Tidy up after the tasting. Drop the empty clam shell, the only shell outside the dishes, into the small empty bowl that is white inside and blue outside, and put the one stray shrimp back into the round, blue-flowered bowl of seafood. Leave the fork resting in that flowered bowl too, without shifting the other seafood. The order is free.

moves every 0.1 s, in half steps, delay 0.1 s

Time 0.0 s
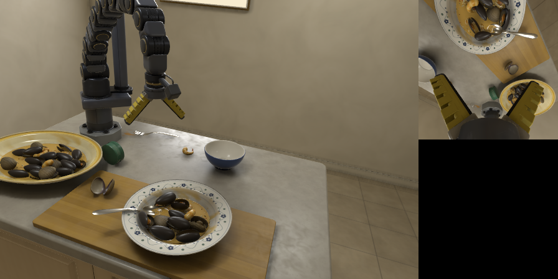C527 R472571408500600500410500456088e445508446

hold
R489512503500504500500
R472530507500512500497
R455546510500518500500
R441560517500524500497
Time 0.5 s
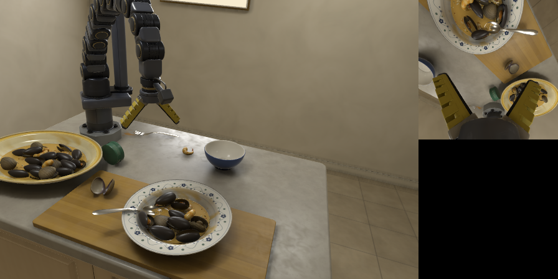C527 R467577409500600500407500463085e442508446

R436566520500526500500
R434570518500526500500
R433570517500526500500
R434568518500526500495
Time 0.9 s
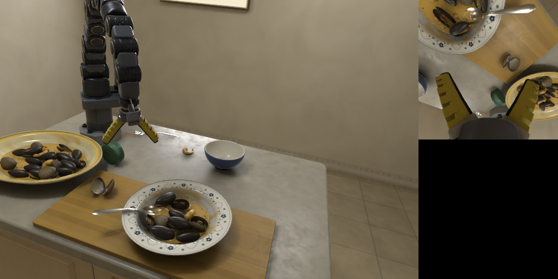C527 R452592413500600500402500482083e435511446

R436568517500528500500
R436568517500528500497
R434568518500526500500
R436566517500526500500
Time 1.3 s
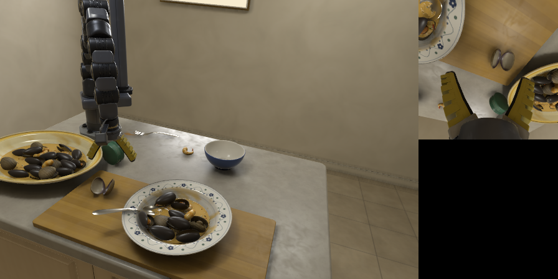C527 R436609418500600500400500505077e427517443

R445556515500522500500
R461540510500516500500
R475526507500510500500
hold
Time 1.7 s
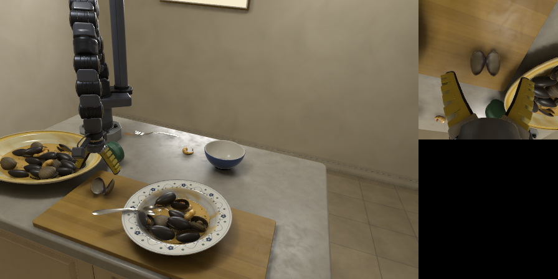C527 R428617420500600500401500516077e422523440

hold
hold
hold
R510520507500494500494
R519540512500488500493
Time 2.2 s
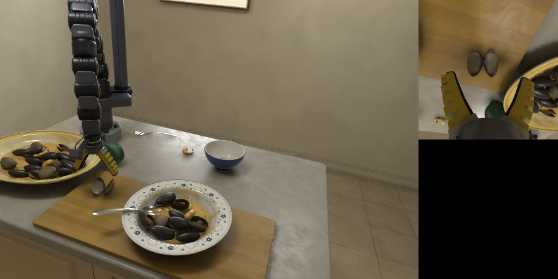C527 R429618420500600500401500516077e423524439

R515548511
R506548505
R501544501
R501538501
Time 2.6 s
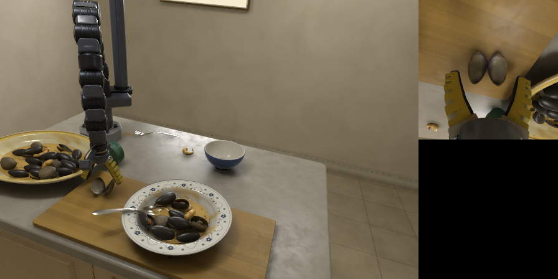C527 R431628422500600500401500511071e426533436

R500522500
R500508500
hold
R500500500500500500484
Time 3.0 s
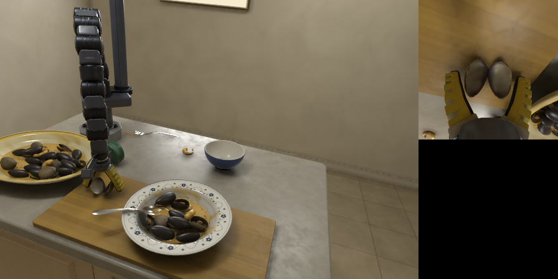C527 R431632422500600500401500511071e426536436

hold
hold
hold
hold
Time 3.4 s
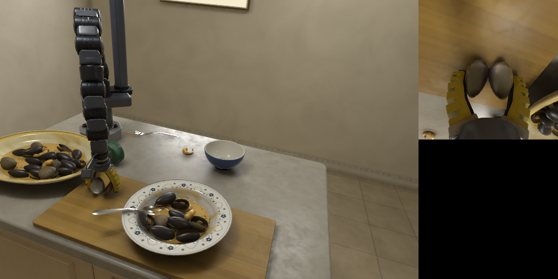C527 R431632422500600500401500511059e426536435

hold
R506470503500500500490
R512440508
R525420514
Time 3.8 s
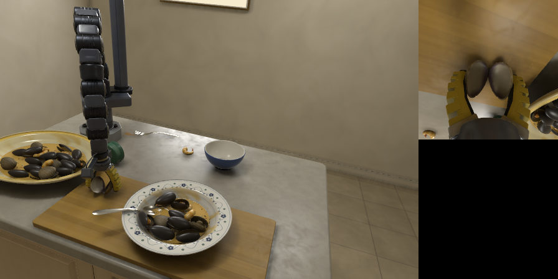C527 R433626423500600500401500511058e426530438

R541416524
R561430537501498501500
R576452548501496501500
R586474551500494500500
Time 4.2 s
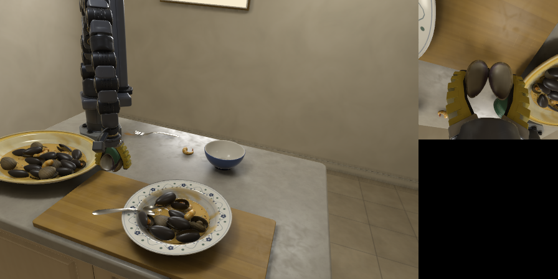C527 R443612429500600500400500510058e436517450

R590492555
R592500557501496499500
R590502555501496499500
R592502554500496500500
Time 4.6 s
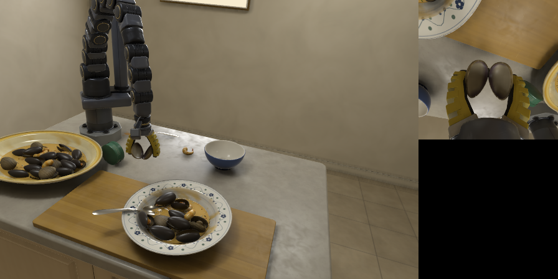C527 R465610442500600500400500506058e451517461

R592500554500496500500
R590500555501496499500
R590500555501496499500
R593500555500496500500
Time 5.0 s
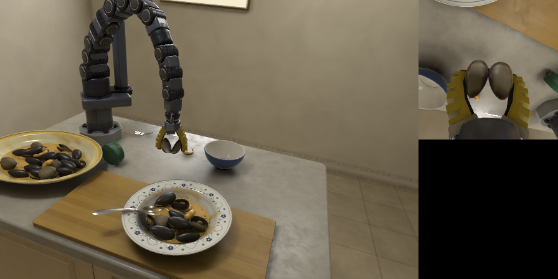C527 R483610453500600500400500503058e465520473

R590502555500496500500
R592502554501496499500
R592504554501496499500
R590510555500496500500
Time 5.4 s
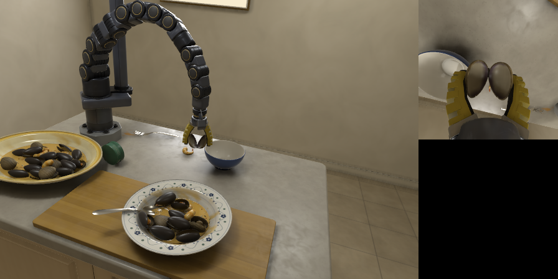C527 R503610465500600500400500500058e476526483

R586514551
R568516538
R546516526
R525510514
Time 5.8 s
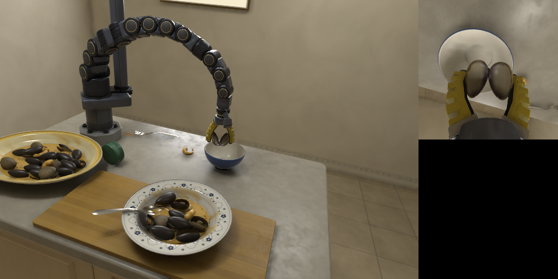C527 R521614475500600500400500499058e484534486

hold
hold
hold
hold
R504524501
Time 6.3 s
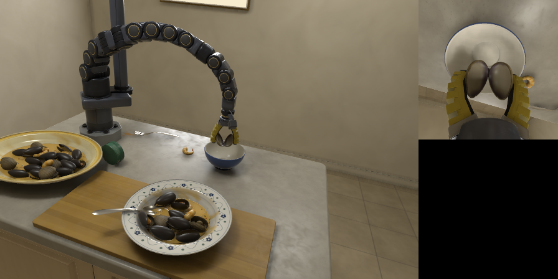C527 R522614476500600500400500499058e484535486

R507548504
R504556504
R503552503
R501544499
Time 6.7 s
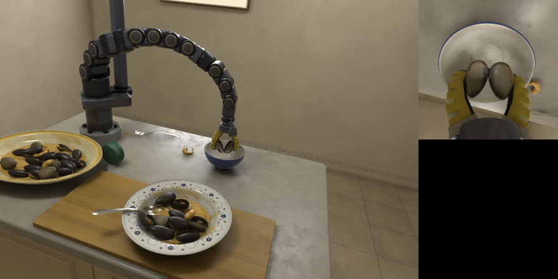C527 R523625477500600500400500499058e487544485

R500538500500500500510
R497526500500500500503
hold
hold
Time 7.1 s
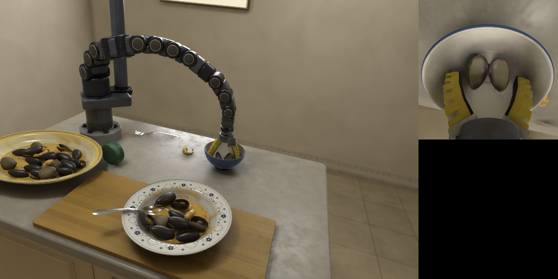C527 R523631477500600500400500499069e487548484

hold
hold
hold
hold
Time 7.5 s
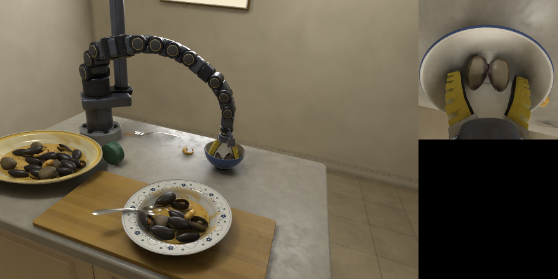C527 R523631477500600500400500499067e487548484

R500470500
R497440503
R482424511
R464420521500498500493
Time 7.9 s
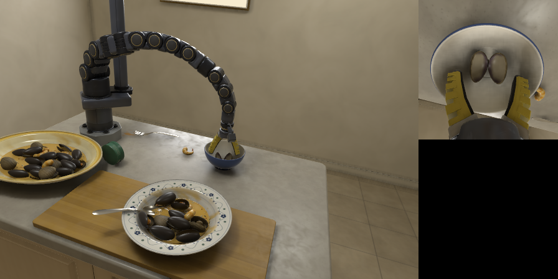C527 R522622477500600500400500499067e485538487

R442446534
R425478543500500500488
R416502545
R411516546500500500496
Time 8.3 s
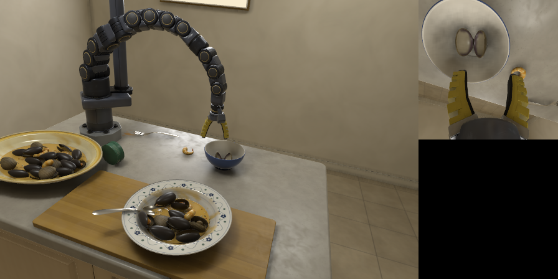C527 R508613485501600500400501499056e478525499

R417534546
R427552541500500503500
R446556529
R467548518
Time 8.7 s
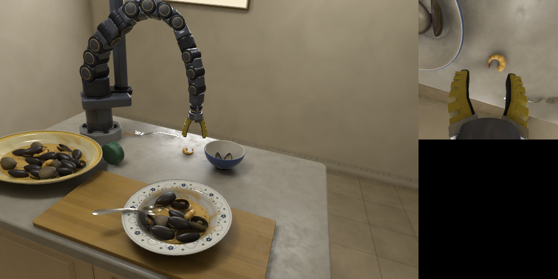C527 R491621494500600500400500498054e476528505

R482530508
R496510502
hold
hold
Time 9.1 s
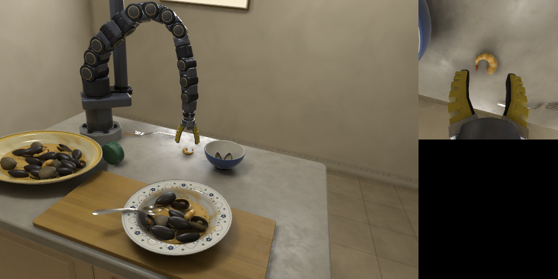C527 R488627496500600500400500498054e476530504

hold
hold
R503518500500502500496
R506534500
R504536498
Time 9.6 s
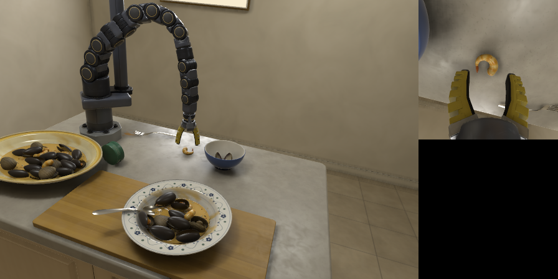C527 R489630496500600500400500499052e478534504

R501532499500500500497
R500528500
R500524500
R500514500
